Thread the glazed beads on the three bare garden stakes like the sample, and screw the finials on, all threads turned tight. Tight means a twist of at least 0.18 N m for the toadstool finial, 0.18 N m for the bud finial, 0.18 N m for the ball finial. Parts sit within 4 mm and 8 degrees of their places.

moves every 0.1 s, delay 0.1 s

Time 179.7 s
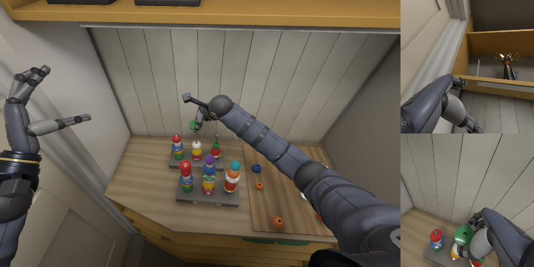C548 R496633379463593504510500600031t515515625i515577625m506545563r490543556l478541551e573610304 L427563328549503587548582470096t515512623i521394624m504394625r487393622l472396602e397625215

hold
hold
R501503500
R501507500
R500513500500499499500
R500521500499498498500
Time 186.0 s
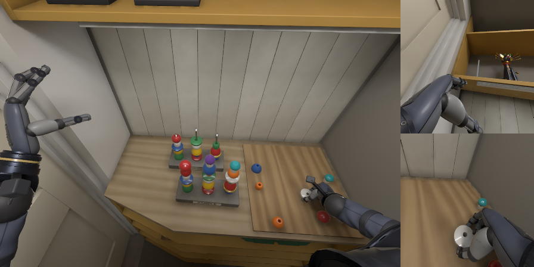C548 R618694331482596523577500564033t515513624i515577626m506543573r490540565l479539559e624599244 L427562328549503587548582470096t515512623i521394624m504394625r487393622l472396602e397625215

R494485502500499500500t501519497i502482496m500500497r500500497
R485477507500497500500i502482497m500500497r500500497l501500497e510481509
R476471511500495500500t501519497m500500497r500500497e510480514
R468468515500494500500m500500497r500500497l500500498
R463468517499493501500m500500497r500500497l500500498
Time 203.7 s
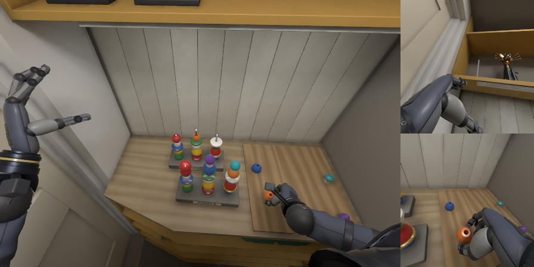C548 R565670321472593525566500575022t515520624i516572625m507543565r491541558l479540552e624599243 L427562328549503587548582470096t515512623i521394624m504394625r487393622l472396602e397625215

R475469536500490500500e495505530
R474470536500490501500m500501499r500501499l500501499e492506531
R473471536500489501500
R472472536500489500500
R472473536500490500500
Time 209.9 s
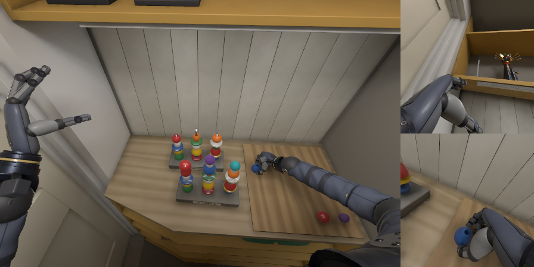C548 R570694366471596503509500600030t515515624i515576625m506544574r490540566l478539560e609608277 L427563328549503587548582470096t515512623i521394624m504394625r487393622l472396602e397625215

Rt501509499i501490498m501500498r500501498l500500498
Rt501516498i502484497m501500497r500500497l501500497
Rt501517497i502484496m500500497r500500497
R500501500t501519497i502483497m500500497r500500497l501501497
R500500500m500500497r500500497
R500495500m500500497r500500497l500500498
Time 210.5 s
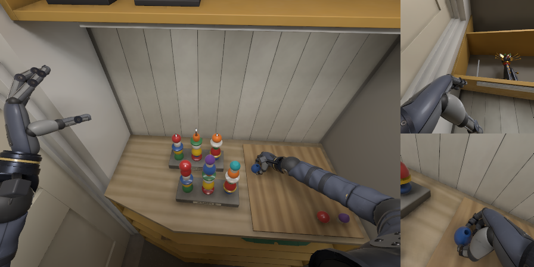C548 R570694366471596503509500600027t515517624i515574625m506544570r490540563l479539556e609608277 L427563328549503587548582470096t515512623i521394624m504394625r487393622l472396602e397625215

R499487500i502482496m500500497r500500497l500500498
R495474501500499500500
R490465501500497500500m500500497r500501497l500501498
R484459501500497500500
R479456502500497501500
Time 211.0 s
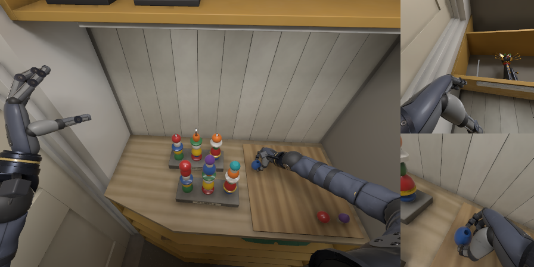C548 R568684366471596502507500600027t515517624i515574625m506544566r490540559l479540553e613604276 L427563328549503587548582470096t515512623i521394624m504394625r487393622l472396602e397625215

R475457503500496501500m500501498r499501499l500501499
R471459503500495500500
R469460504500495500500e499491514
R467462505500495500500t502518497r500501499l500500499
R465464505499495500500
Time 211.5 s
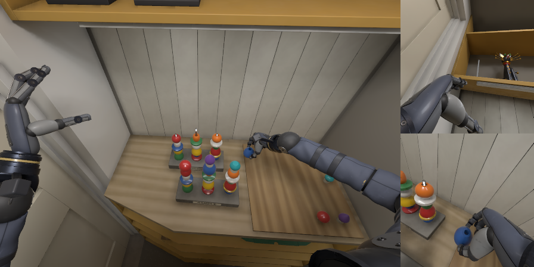C548 R553661367471596500500500600027t515517624i515574625m506545563r490542557l478542552e615597280 L427562328549503587548582470096t515512623i521394624m504394625r487393622l472396602e397625215

R463466505499495500500
R462468507500496500500
R460470508500496501500
R458473508500495501500
R457475508500496500500
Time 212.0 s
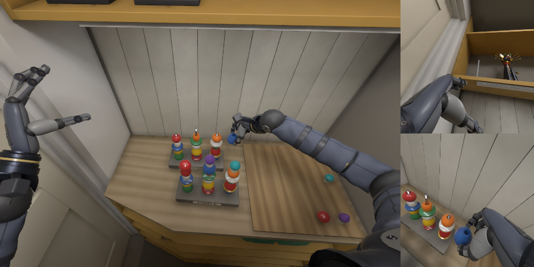C548 R530641371471596497490500600027t515517624i515574625m506545563r490542556l478541551e604600294 L427562328549503587548582470096t515512623i521394624m504394625r487393622l472396602e397625215

R456479509500497500500
R455483510500497500500
R457489510500497500500
R461494509
R469498507501499500500
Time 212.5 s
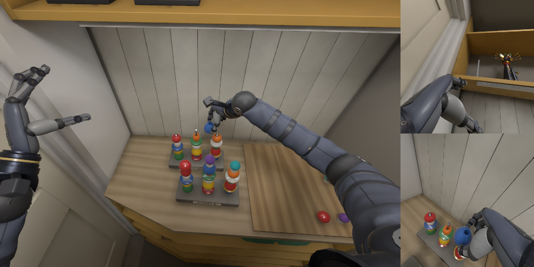C548 R509632376471596495484501599027t515517624i515574625m506545563r490542556l478541551e588602304 L427562328549503587548582470096t515512623i521394624m504394625r487393622l472396602e397625215

R476501506e480499509
R484502504
R491502502
hold
hold
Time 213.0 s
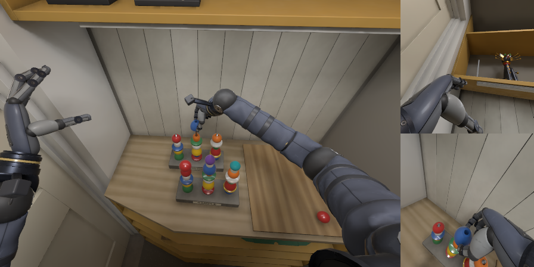C548 R496633379471596495483500599027t515517624i515574625m506545563r490542556l478541551e578602309 L427563328549503587548582470096t515512623i521394624m504394625r487393622l472396602e398625215

hold
hold
hold
Re493510496
R499499500t503518497r500501500e485521490
R499500499e480524488
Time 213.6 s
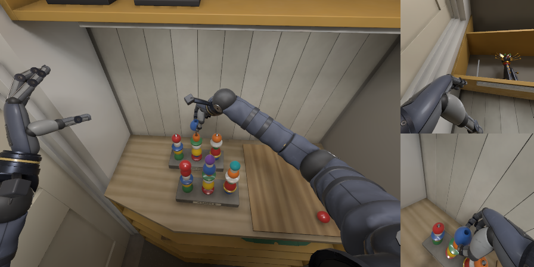C548 R496632379471596496483500599027t515517624i515574625m506545563r490542556l478541551e577604308 L427562328549503587548582470096t515512623i521394624m504394625r487393622l472396602e397625215

Re479522487
R500500500500500500500e477521487
Re475519487
Re473517487
Re475514488
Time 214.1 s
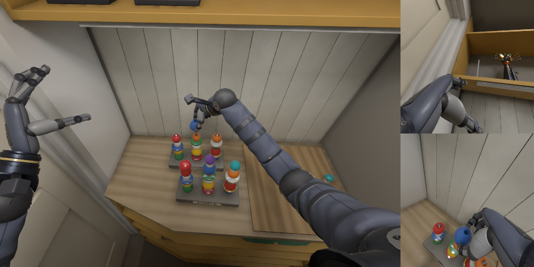C548 R496632379471596495483500599027t516517625i515574625m506545563r490543556l478541551e565616301 L427562328549503587548582470096t515512623i521394624m504394625r487393622l472396602e397625215

R500500499
R500500499
hold
hold
hold
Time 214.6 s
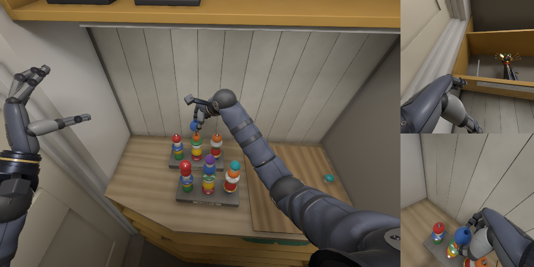C548 R496633379471596495483500599027t516517625i515574625m506545563r490543556l478541551e558620298 L427562328549503587548582470096t515512623i521394624m504394625r487393622l472396602e397625215

R505498501
R511496502
R516497503
R518498504
R514499504
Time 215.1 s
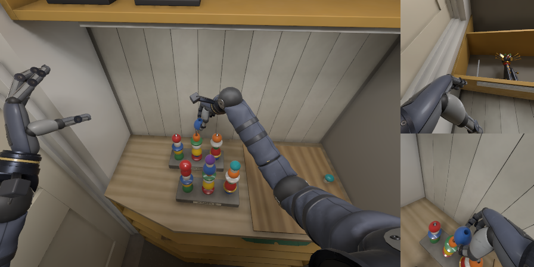C548 R503632381471596495483500599027t516517625i515574625m506545563r490543556l478541551e562619298 L427562328549503587548582470096t515512623i521394624m504394625r487393622l472396602e397625215

R508500502
hold
R501500500t500518496
hold
hold
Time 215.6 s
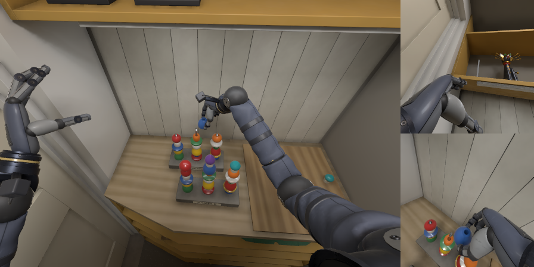C548 R505632381471596495483500599027t515517624i515574625m506545563r490543556l478541551e564619298 L427562328549503587548582470096t515512623i521394624m504394625r487393622l472396602e398625215

hold
hold
hold
R495500499
R491500498
R487500497t502517497
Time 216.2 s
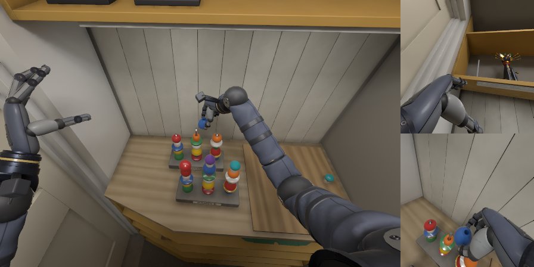C548 R504632381471596495483500599027t515517624i515574625m506545563r490543556l478541551e563619298 L427562328549503587548582470096t515512623i521394624m504394625r487393622l472396602e397625215

R485500496
R486501496
R490503498
R495504499
R498505499
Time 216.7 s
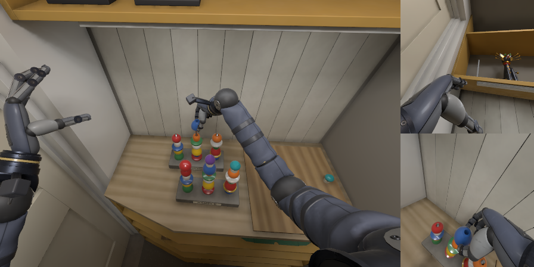C548 R497633380471596495483500599027t515517624i515574625m506545563r490543556l478541551e559620298 L427562328549503587548582470096t515512623i521394624m504394625r487393622l472396602e398625215

R499511499
R500517499
R500521500
R500522500
R500517500
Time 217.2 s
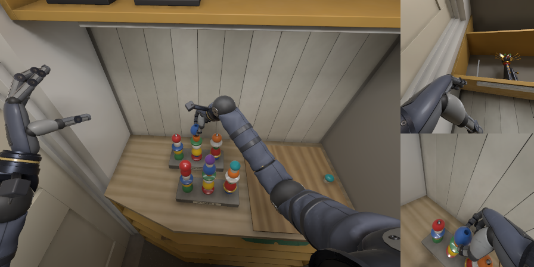C548 R496640379471596495483500599027t515517624i515574625m506545563r490543556l478541551e559621296 L427562328549503587548582470096t515512623i521394624m504394625r487393622l472396602e397625215

R501511500
R501505500
R500501500
hold
hold
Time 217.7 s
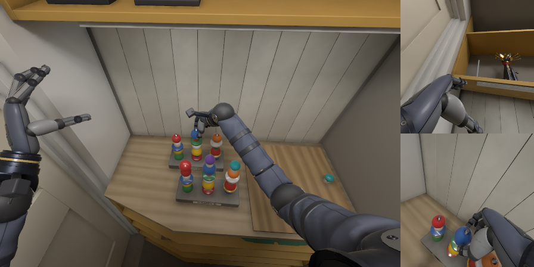C548 R496646379471596495483500599027t515517624i516574625m506545563r490543556l478541551e559623294 L427562328549503587548582470096t515512623i521394624m504394625r487393622l472396602e397625215

R500501500t501509499i500491499
R501501499t501500500i500499500
R506497498500500499500t500499500i500501500
R512492497500500498500t500498500i501503500
R522486494500500496500t499496500i500503500
R531482490501500494500t499493500i500507500m500499503r500499502l500499501
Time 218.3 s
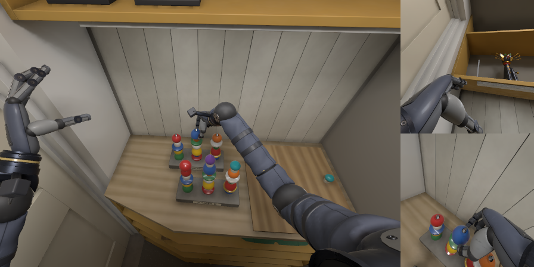C548 R499644379473596496483500599029t516516624i515576626m506545563r490543556l478541551e561623294 L427562328549503587548582470096t515512623i521394624m504394625r487393622l472396602e398625215

R538482487501500492500t500495500m500499507r500500504l501497503
R542483484501500490500m500498507r500499504l501498505
R544483483502500489500m500499507
R543484482502500489500m500500505r500497504
R540485484501499491500r500498504l500501503
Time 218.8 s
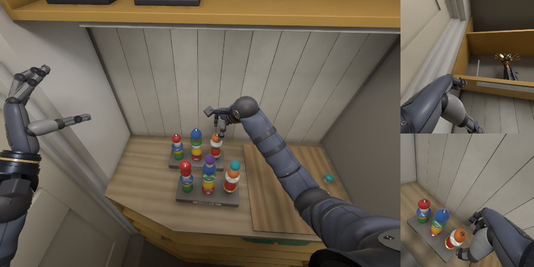C548 R521635371488599499484499599038t515510624i515583626m506543570r490542560l479539555e575622291 L427562328549503587548582470096t515512623i521394624m504394625r487393622l472396602e397625215

R537487486500499493500r500499505l500500504
R528490489500500495500t500501500m500500501r500500502l500500502
R518493493r500500502l500500501
R509497497l501500501
hold
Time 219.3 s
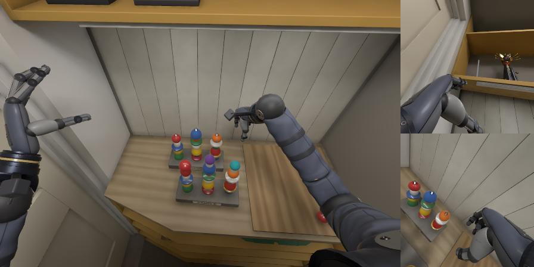C548 R538628364500600500483500599038t515510624i515583626m506543574r490540565l478539559e588619286 L427562328549503587548582470096t515512623i521394624m504394625r487393622l472396602e397625215

hold
hold
hold
Rt500498500i500504500m500500504
Rt500491501i503511501m499505523
Rt500483500i505518500m498528544
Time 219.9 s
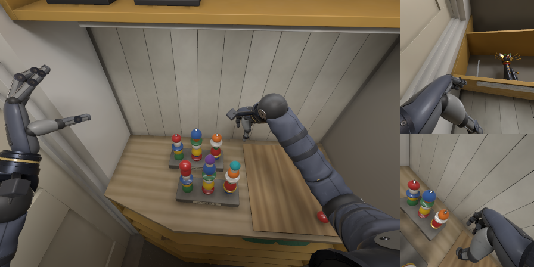C548 R539628364500600500483500599038t515510624i515584626m506543575r490540566l479539560e589618286 L427562328549503587548582470096t515512623i521394624m504394625r487393622l472396602e397625215

Rt500481498i506517498m498552543
Rt500487498i506511498m499555526
Rm503537507
Rm502516500
hold
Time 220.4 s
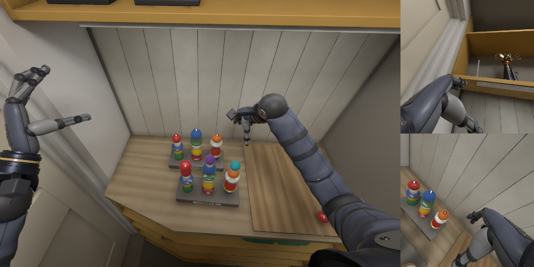C548 R539628364500600500483500599096t515488623i524604625m505603626r490540566l479539560e589618286 L427562328549503587548582470096t515512623i521394624m504394625r487393622l472396602e397625215

hold
R506503496t500503501i500496501m500496500
R513507491500499500500t500511501i500488501m500488500
R523512484500497500500m500488500
R532516479500496500500t500512500i500493499m500488500
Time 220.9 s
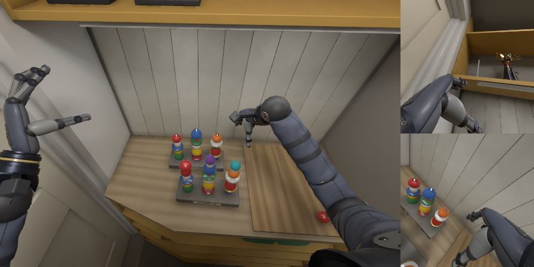C548 R542630362500600500483500599092t515492624i524598627m506601625r490540566l479539560e592619283 L427562328549503587548582470096t515512623i521394624m504394625r487393622l472396602e398625215

R537520475500496500500t500511500i500493499m500494500
R539522473500495500500t500506500i500497500m500495500
R540522472500494500500t500504500i500496500m500496500
R540523472500494500500t500503500i500499500m500498500e525488451
R540523471500494500500t500509500i500497500m500497500r500500498l500500498e520488452
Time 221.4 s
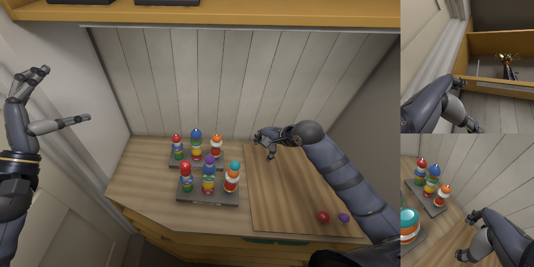C548 R561641349500600500474500596066t515506624i524588626m506588625r490540566l479539560e609615260 L427562328549503587548582470096t515512623i521394624m504394625r487393622l472396602e397625215

R541523471499493500500t500501500i500501500m500499500r500500499l500500499e516486454
R541523472499493499500i500499500l500500501e513484458
R540524472500494499500r500500501l500500501
R540525472500494500500
R540524473500493500500
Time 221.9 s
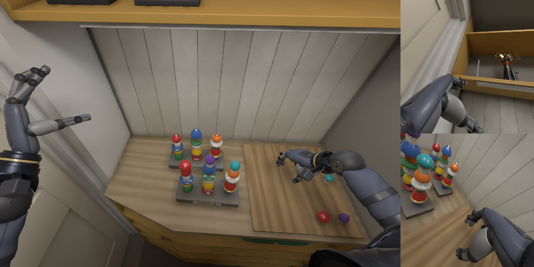C548 R584654333500600500462500592062t515509624i524586626m506586625r490540566l479539560e617608235 L427563328549503587548582470096t515512623i521394624m504394625r487393622l472396602e397625215

R541524473500493500500
R541524474500494500500
R540525474499495499500
R539527475499495499500
R536528477500496500500
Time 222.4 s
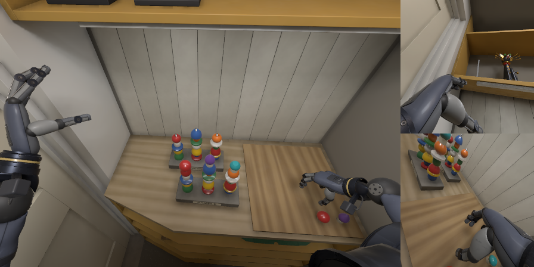C548 R607667318500600500452500587062t515509624i524586626m506586625r490540566l479539560e619601221 L427562328549503587548582470096t515512623i521394624m504394625r487393622l472396602e397625215

R531527481500497500500
R523525486500498499500
R516522491500498499500
R509517494
R503511498
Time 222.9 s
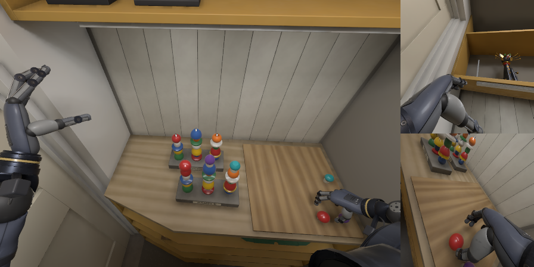C548 R622682308500600500447500585062t515508624i524586626m506586625r490540566l479539560e615605220 L427562328549503587548582470096t515512623i521394624m504394625r487393622l472396602e397625215

R501505499
hold
hold
hold
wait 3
R500505500t500505500i500496500m500495500
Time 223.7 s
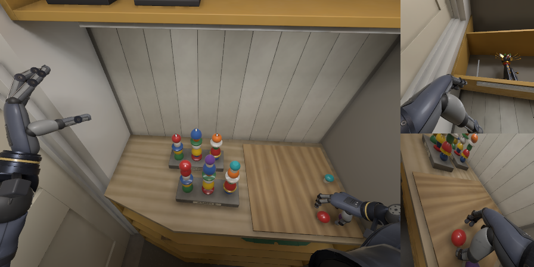C548 R623684308500600500447500585062t515508624i524586626m506586625r490540566l479539560e615606221 L427563328549503587548582470096t515512623i521394624m504394625r487393622l472396602e397625215

R500511501
R500514501t500505500i500496500m501495500
R500514500t500504500i500496500m501495500
R499511500t500504500i500496500m500495500
R500507500t500504500i500495500m500495500
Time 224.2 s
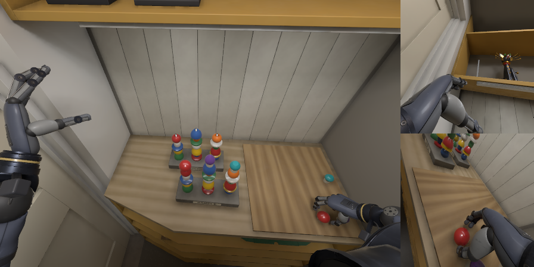C548 R623690308500600500447500585051t515514624i524581626m507580625r490540566l479539560e613609223 L427563328549503587548582470096t515512623i521394624m504394625r487393622l472396602e397625215

R500504500t500504500i500495500m500495500
Rt500499500i500494500m500495500
R500501500i500494500m500495500
Ri500497500m500500499
R500502499t500506499m500499499
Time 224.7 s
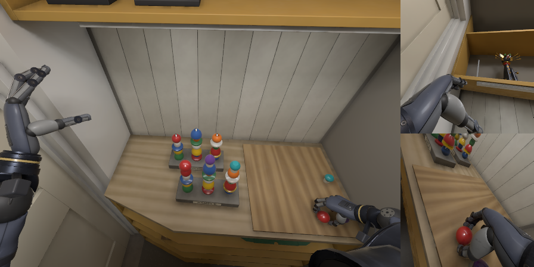C548 R623692308500600500447500585043t515515624i524573626m506573626r490540566l479539560e612610224 L427562328549503587548582470096t515512623i521394624m504394625r487393622l472396602e397625215

R500501500t500512499i500498499m500497499r500500498l500500498
R497495502t501514498i500496499m500494499r500500497l501500497
R491490506500499500500i499495499r500500497
R482487514500497500500i499493499m500493498r500500497l501501497
R472486520500495500500r500500497
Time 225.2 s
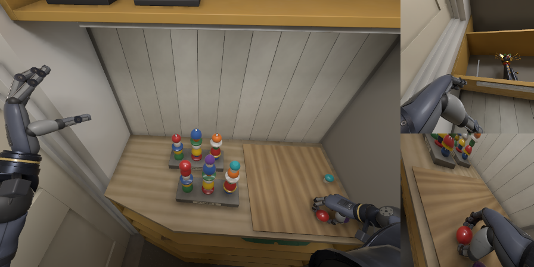C548 R621690309500600500446500584040t515518624i524574626m507573625r490540563l479539557e613609223 L427562328549503587548582470096t515512623i521394624m504394625r487393622l472396602e397625215

R464485524500493500500r500500497l500500498
R458485525500492500500r500500497l500500498
R457484525500492500500
R456484523500491501500r500501497l500501498
R456484522500490501500
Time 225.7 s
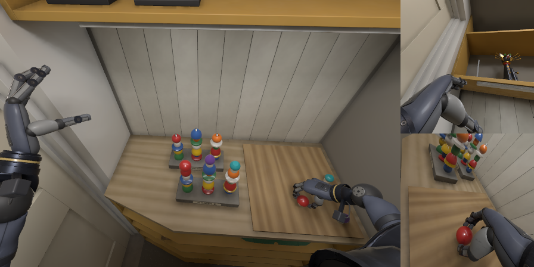C548 R601682322501600500436501577040t515517624i524573626m507573625r490540559l479540554e616609231 L427562328549503587548582470096t515512623i521394624m504394625r487393622l472396602e397625215

R456484521500490500500
R456483521501490500500r499501499l500501499
R456482520500489501500
R455481519500489501500
R455481518500489500500r500502499l500500499
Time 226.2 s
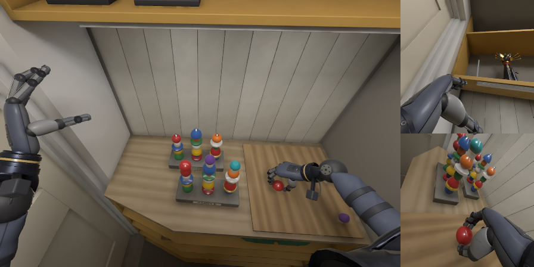C548 R577673334500600500422500562040t515517624i524573626m507573625r490541557l478541552e615611246 L427562328549503587548582470096t515512623i521394624m504394625r487393622l472396602e397625215

R455481517500489500500
R455481517500489501500
R455480517501489501500
R455480517501489501500
R455480516500489500500
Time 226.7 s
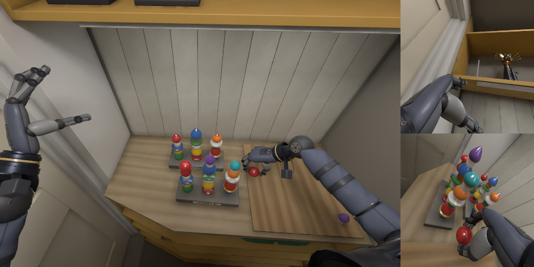C548 R551663344500600500410500544040t515517624i524573626m507573625r490543556l478541551e608614265 L427563328549503587548582470096t515512623i521394624m504394625r487393622l472396602e397625215

R455480516500489500500
R455479516500489501500
R455479516500490501500e466503535
R455479516500490500500e464501534
R455479515500491500500
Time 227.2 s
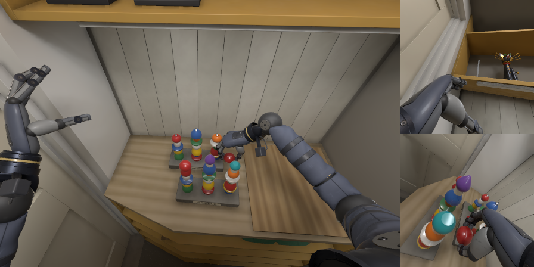C548 R526652353500600500403500524040t515517624i524573626m507573625r490543556l478541551e593617285 L427562328549503587548582470096t515512623i521394624m504394625r487393622l472396602e397625215

R455479516500491500500
R456480517500491500500
R456481518501492501500
R456482519501493501500
R456483520500494500500
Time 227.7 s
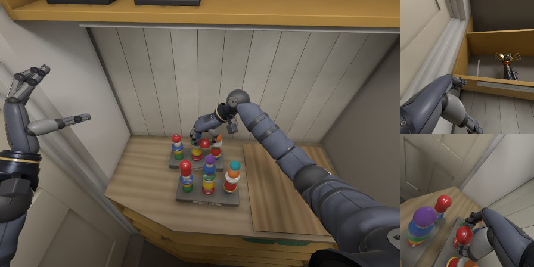C548 R502640362500600500400500507040t515517624i524573626m507573625r490543556l478541551e571612303 L427562328549503587548582470096t515512623i521394624m504394625r487393622l472396602e397625215

R457484522500495500500
R460487523501496500500
R465491524501497501500
R474495522500498501500
R482498518
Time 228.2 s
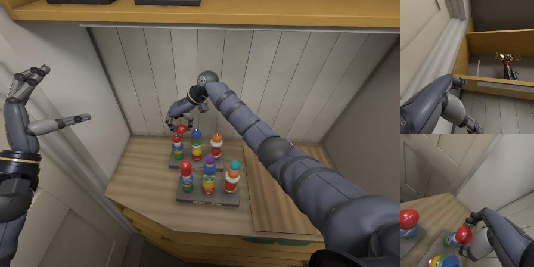C548 R479633375500600500400500498040t515517624i524573626m507573625r490543556l478541551e548598316 L427562328549503587548582470096t515512623i521394624m504394625r487393622l472396602e398625215

R489500513501500500500
R494501508
hold
hold
hold
